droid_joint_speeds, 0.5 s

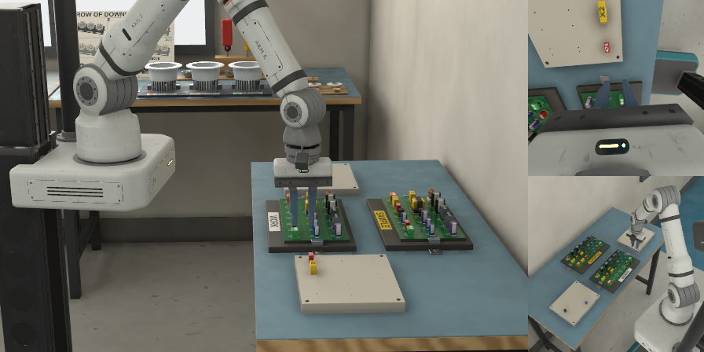R joints 26 37 108 0 35 54, 523 -230 85, 0 0 -100, -99 -16 0, 22. Torso joints 546. Base. Camera 670 -1866 680, -13 95 -29, 99 13 -1

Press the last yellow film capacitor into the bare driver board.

[0.23, 0.25, -0.49, 0.01, 0.24, -0.23, 0.78, 0.000, 0.000, 0.000, 0.000]
